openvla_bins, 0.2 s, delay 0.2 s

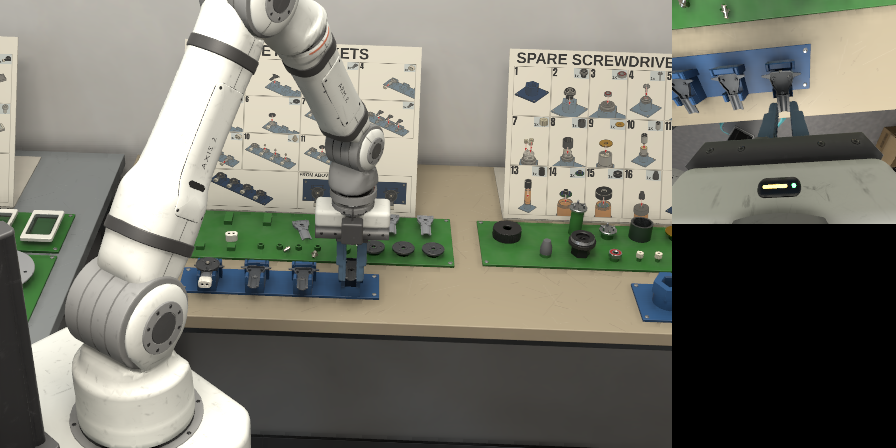R 23 74 1736, -2 85 53, 100 3 -2, 16. Base. Camera 1024, 2 -85 -52

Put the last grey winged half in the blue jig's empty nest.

128 133 131 128 128 128 31 128 128 128
